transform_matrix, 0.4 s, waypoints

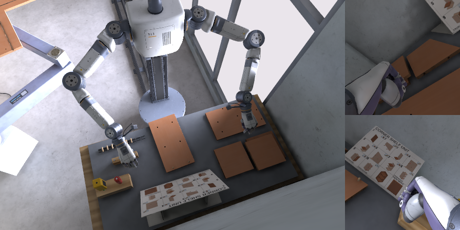R 700 -277 151, 36 18 -92, 90 20 39, 0, tips 21 44 80, 17 47 124, 6 44 74, -10 40 66, -22 39 60. L 650 394 85, 26 1 -97, -96 -6 -26, 0, tips 21 -44 81, 17 -47 124, 6 -43 74, -10 -40 66, -22 -39 60. Base. Camera 1043 -163 1412, -41 11 -90, 25 97 0
right matrix: -0.248 0.899 0.362 0.700 0.965 0.195 0.176 -0.277 0.087 0.393 -0.915 0.151; gripper: 0.000; thumb: 0.021 0.044 0.080; index: 0.017 0.047 0.124; middle: 0.006 0.044 0.074; ring: -0.010 0.040 0.066; little: -0.022 0.039 0.060
left matrix: 0.066 -0.963 0.261 0.650 -0.998 -0.064 0.013 0.394 0.004 -0.261 -0.965 0.085; gripper: 0.000; thumb: 0.021 -0.044 0.081; index: 0.017 -0.047 0.124; middle: 0.006 -0.043 0.074; ring: -0.010 -0.040 0.066; little: -0.022 -0.039 0.060
base: 0.000 0.000 0.000

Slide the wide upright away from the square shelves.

right matrix: -0.248 0.899 0.362 0.700 0.965 0.195 0.176 -0.277 0.088 0.393 -0.915 0.150; index: 0.017 0.047 0.125; ring: -0.010 0.041 0.066; little: -0.022 0.039 0.061
left matrix: 0.074 -0.964 0.255 0.650 -0.997 -0.072 0.016 0.397 0.002 -0.255 -0.967 0.082; index: 0.017 -0.048 0.125; middle: 0.006 -0.044 0.074; little: -0.023 -0.039 0.060
